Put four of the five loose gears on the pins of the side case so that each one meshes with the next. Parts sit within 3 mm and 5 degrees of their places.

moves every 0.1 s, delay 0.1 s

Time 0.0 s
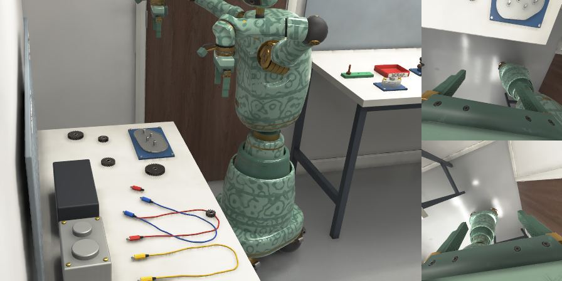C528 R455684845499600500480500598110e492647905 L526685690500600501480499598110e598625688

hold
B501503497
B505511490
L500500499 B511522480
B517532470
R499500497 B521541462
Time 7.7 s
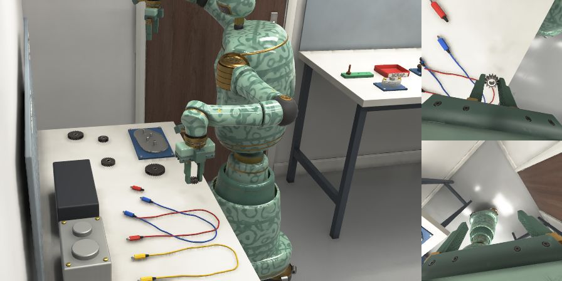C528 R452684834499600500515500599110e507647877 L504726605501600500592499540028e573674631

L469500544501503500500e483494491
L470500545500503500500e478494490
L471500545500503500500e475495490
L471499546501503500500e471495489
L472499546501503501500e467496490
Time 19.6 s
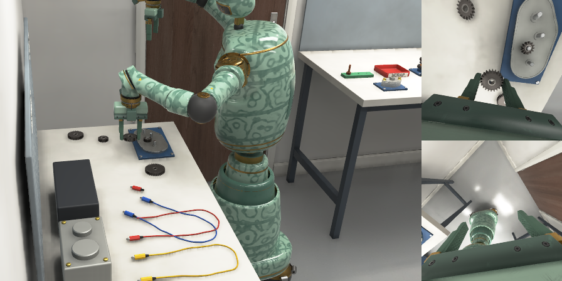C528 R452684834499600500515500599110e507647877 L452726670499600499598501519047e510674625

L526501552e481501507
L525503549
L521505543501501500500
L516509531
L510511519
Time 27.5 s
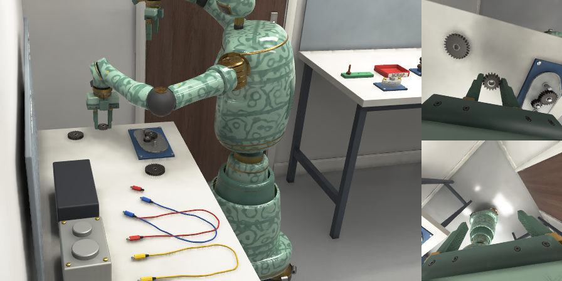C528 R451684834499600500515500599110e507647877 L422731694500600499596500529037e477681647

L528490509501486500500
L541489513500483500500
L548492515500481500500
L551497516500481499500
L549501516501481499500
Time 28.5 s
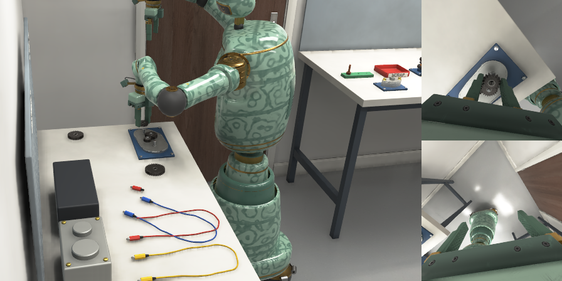C528 R451684834499600500515500599110e507647877 L458731705499600500565501576037e486676638

L502502500
hold
hold
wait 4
L501503500500499500500
L501506500
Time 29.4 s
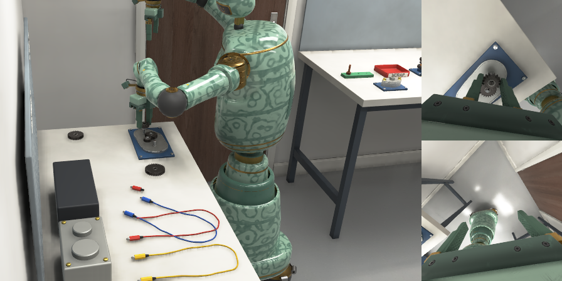C528 R451684834499600500515500599110e507647877 L458732705499600500565501576037e486677638

L501507500
L501505500
L501505500
L501506500
L501506500
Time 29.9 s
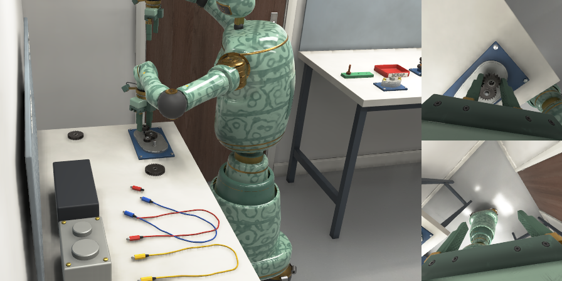C528 R452684834499600500515500599110e507647877 L458735705499600500565501576037e486678638

L501506500
L501505500
L501505500
L501503500
L501502500
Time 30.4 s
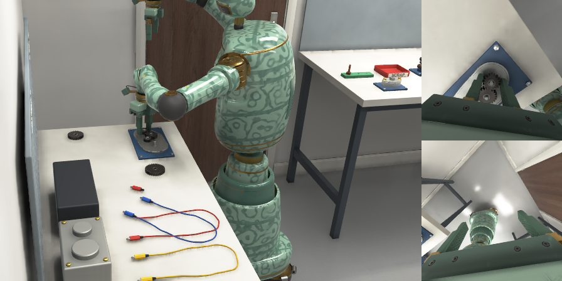C528 R451684834499600500515500599110e507647877 L458738705499600500564501576037e487680638

hold
hold
L501501500500500500510
L501501500500500500508
hold
hold
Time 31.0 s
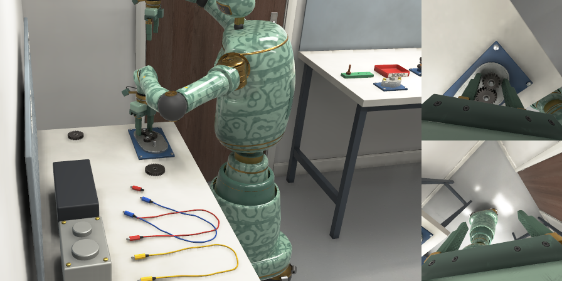C528 R452684834499600500515500599110e507647877 L459739705499600500564500576045e487680638

hold
hold
L500492500
L498483500
L486474498500500500500
L472471496500500500535
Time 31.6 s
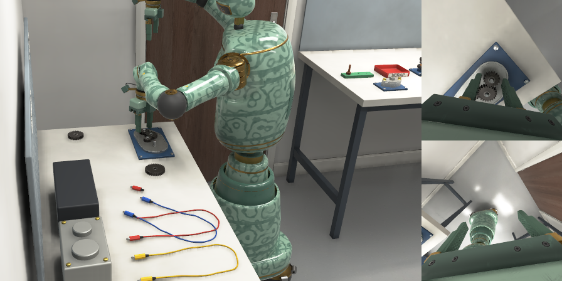C528 R452684834499600500515500599110e507647877 L458734705499600500565501576045e486678638

L458478494
L449489493500499500500
L445496492
L446498492500499500500
L446500492
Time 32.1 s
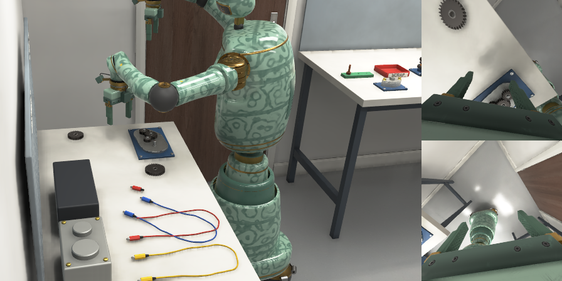C528 R451684834499600500515500599110e507647877 L433726702500600500564500577080e479675644

L445501492499499501500
L445504492499499501500
L447507492
L453515493499499501500
L463522495
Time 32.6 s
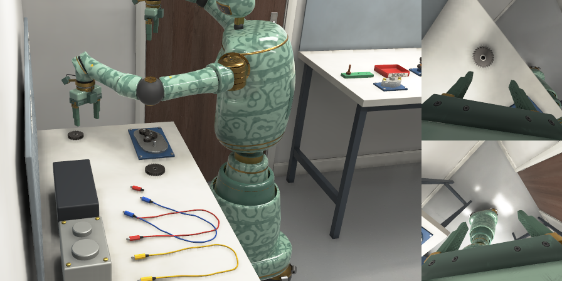C528 R451684834499600500515500599110e507647877 L404728698501600500563499578080e467677660

L478523496
L490520497
L496513499500499501500
L499506500
L500501500
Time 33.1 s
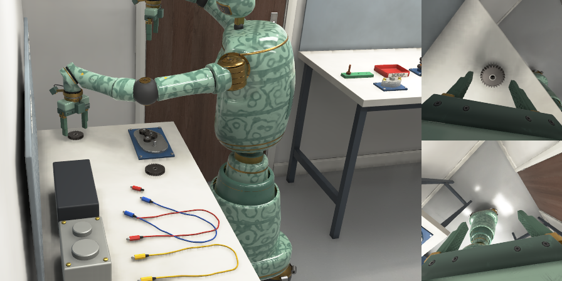C528 R452684834499600500515500599110e507647877 L395738697501600500562500579080e462682670

hold
hold
L500505500
L501509501
L501511502500500501500
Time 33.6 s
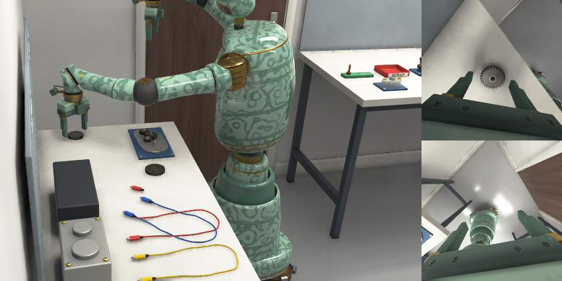C528 R452684834499600500515500599110e507647877 L395739697500600500562500579080e462683671

L501510501
L501507500
L500503500
L500501500
hold
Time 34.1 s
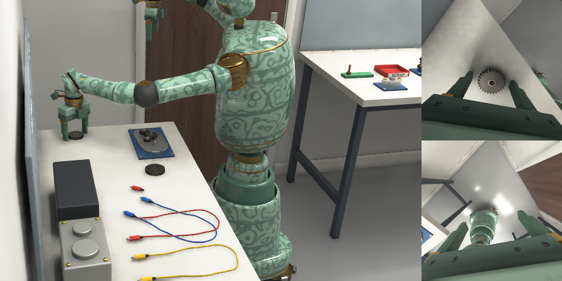C528 R452684834499600500515500599110e507647877 L395743698499600500562500579080e463685671

hold
L500501500500500500460
L500501500500500500460
L500500499499500500460
L500500499499500500490
L500497499500500500490
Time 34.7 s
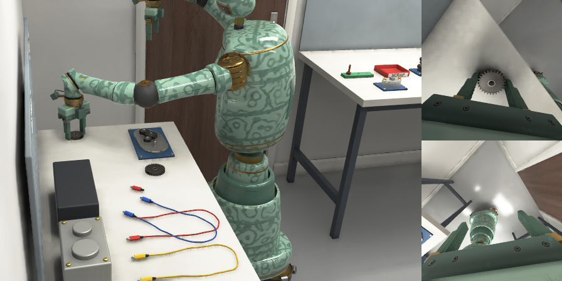C528 R452684834499600500515500599110e507647878 L395743698500600500562500578057e463685671

L500492500500500501490
L500483500
L501474500500500500500
L501472500e499483498
L501478500
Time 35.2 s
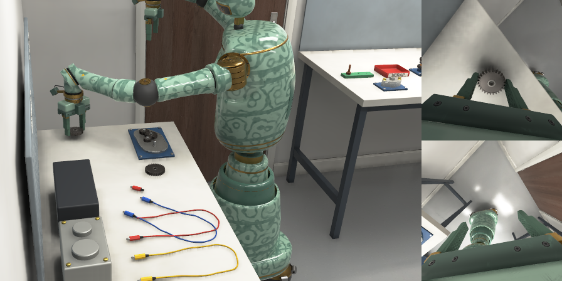C528 R451684834499600500515500599110e507647877 L395737698499600500562501579057e463682670

L501486500
L501493501
hold
hold
L500499500
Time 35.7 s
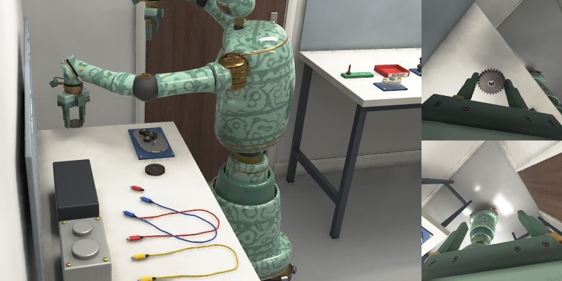C528 R451684834499600500515500599110e507647877 L395731698500600500562500579057e462678670

hold
hold
L509496498
L519493496500499500500
L532490493
L544488491500499500500
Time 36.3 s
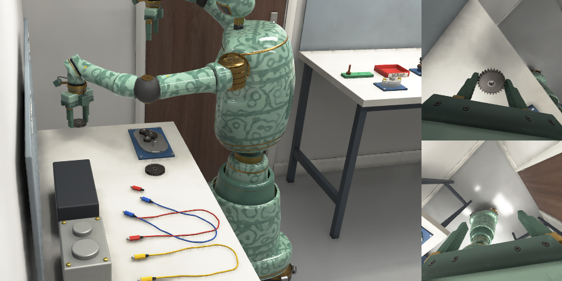C528 R451684834499600500515500599110e507647878 L400730697499600500561501579057e464678665

L552490490500499500500
L555493489500498499500
L556497489
L557498489500499499500
L557499489500499499500
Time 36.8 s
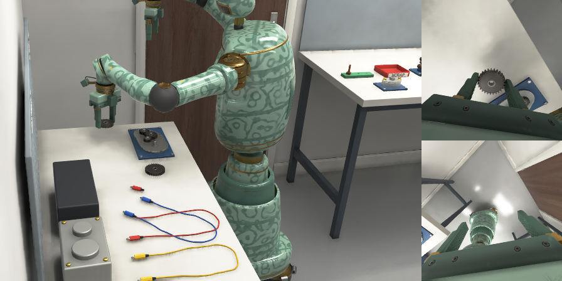C528 R451684834500600500515500599110e507647878 L427726691499600499560501580057e480676644

L557499489500498499500
L557500489
L556501490
L552503490500499499500
L547505491500498499500
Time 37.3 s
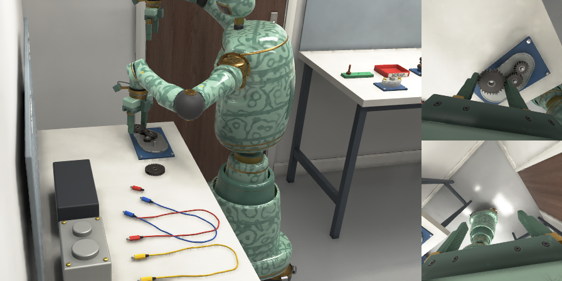C528 R452684834500600500515500599110e507647878 L457727685499600499558501581057e500674629

L534508493
L521510496
L510509498
L505505499
L502502499
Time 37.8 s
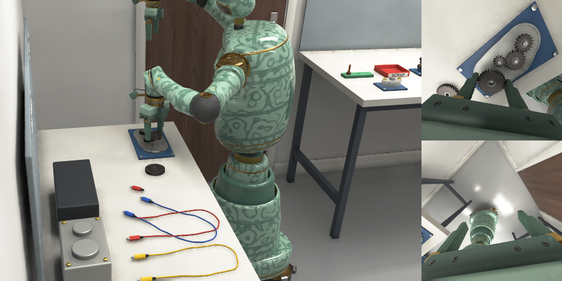C528 R451684834499600500515500599110e507647878 L470731683500600500557501582057e513674624

hold
L501500500
hold
hold
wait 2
L501502501
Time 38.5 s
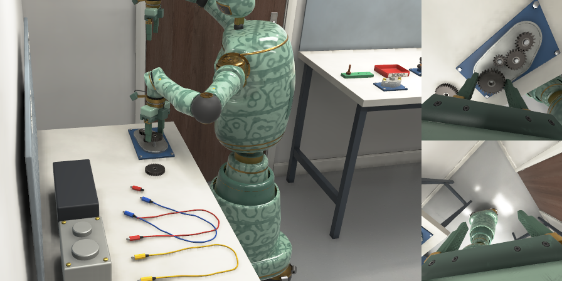C528 R452684834499600500515500599110e507647877 L470732682500600500557501582057e513674624

L501505501
L501506501500501500500
L501506501
L500505500
L500505500
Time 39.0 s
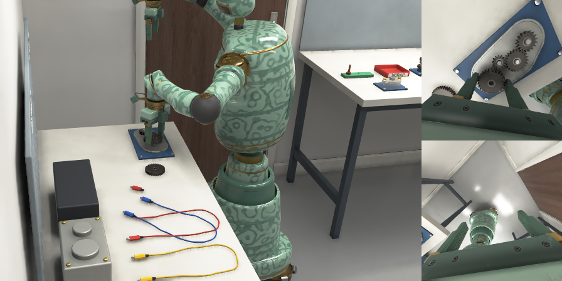C528 R451684834499600500515500599110e507647877 L470735683500600499557501582057e513674624

L501506500
L501506500
L501505500
L501504500
L501503500
